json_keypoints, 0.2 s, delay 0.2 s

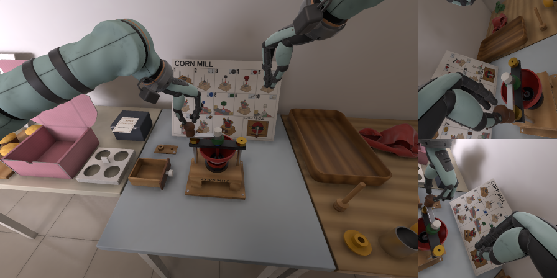R 520 -119 342, 0 0 -100, 91 42 0, 0, tips 11 34 104, 20 39 104, 5 42 105. L 536 55 238, 0 1 -100, -57 82 0, 13, tips 13 -26 105, 20 -50 106, 5 -53 106. Base. Camera 180 1 502, 73 1 -68, 1 -100 0
{"right": {"points": [519.8, -118.3, 462.1, 510.8, -122.8, 342.1, 528.9, -114.4, 342.1], "thumb": [11.5, 34.4, 104.2], "index": [19.6, 39.1, 104.5], "middle": [5.3, 41.8, 105.4]}, "left": {"points": [535.8, 54.6, 358.3, 526.9, 68.9, 238.3, 545.7, 41.8, 238.2], "thumb": [13.0, -26.0, 104.8], "index": [20.1, -50.0, 105.9], "middle": [5.2, -53.0, 105.7]}, "base": [0.0, 0.0, 0.000]}

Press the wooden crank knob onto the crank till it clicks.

{"right": {"points": [519.8, -118.3, 462.1, 510.8, -122.9, 342.1, 528.9, -114.5, 342.1], "thumb": [11.8, 39.0, 102.5], "index": [19.9, 40.2, 103.9], "middle": [4.7, 40.6, 104.9]}, "left": {"points": [535.6, 54.8, 358.0, 530.4, 63.7, 238.1, 541.8, 47.3, 238.0], "thumb": [13.0, -34.2, 103.8], "index": [20.2, -41.6, 105.5], "middle": [5.2, -43.4, 104.7]}, "base": [0.0, 0.1, 0.000]}
